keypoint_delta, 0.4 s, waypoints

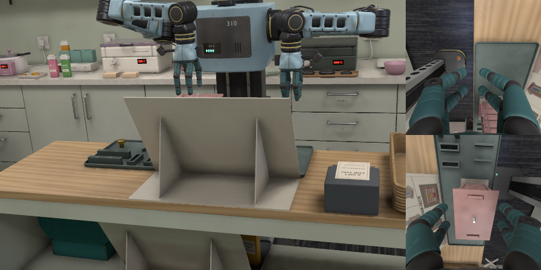R -66 334 1564, 0 100 -1, 25 1 97, 88, tips 18 -52 131, 19 52 131, -19 54 131, -19 -53 131. L 246 380 1561, 0 100 0, -31 0 -95, 19, tips 19 18 131, 19 -18 131, -19 -17 131, -19 17 131. Base. Camera 555, -2 30 95, 100 7 0

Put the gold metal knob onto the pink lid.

R407512550525500533473499470t500520500i500481500m500483500r500519500 L499500501499499494502499503t500500500i500500500m500500500r500500500 B500500500
